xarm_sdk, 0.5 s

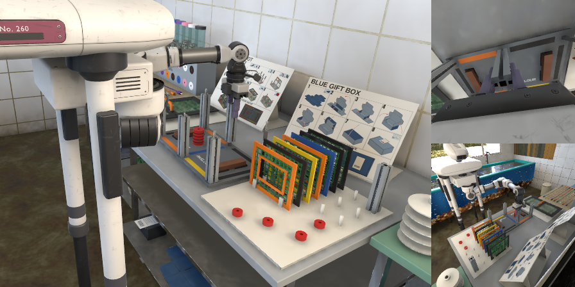R 712 238 951, -1 0 -100, -4 -100 0, 30. Base. Camera -85 -803 1405, 53 75 -41, 83 -55 6
arm.set_servo_cartesian([712.1, 238.3, 951.0, -179.9, 0.3, -2.4])
arm.set_gripper_position(230)
base.move(0.0, 0.0, 0.0)

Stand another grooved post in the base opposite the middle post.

arm.set_servo_cartesian([712.3, 238.3, 928.5, -179.9, 0.4, -2.4])
arm.set_gripper_position(0)
